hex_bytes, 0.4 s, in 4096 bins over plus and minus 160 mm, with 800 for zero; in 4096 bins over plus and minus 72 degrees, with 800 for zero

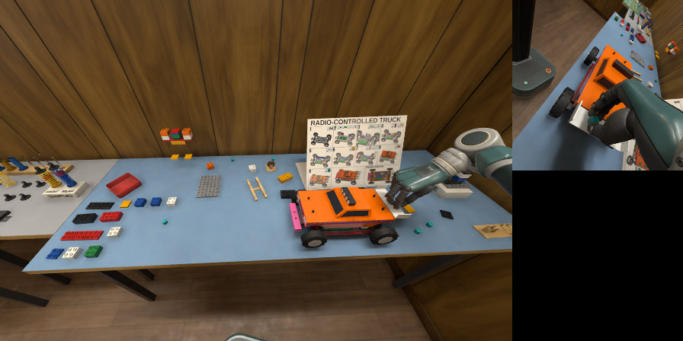R 441 434 321, -3 100 -5, -100 -3 -4, 8, tips 15 34 125, 24 56 126, 6 57 126, -10 43 56, -22 42 51. Base. Camera 1395, 0 67 74, 100 0 0

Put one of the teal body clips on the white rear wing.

7FB7FD84F800800800FFF800800800800800800800800800800800800800800800800800800
